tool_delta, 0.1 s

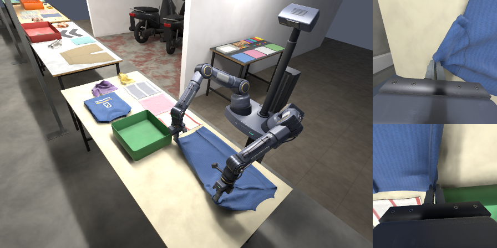R 3 972 992, 0 100 0, -77 0 -64, 5. L 223 930 543, -25 95 -21, 73 32 60, 4. Base. Camera 1045, 5 64 76, 100 -8 0

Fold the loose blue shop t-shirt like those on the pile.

R500508511500500500499 L500492526505500500496 B500500500
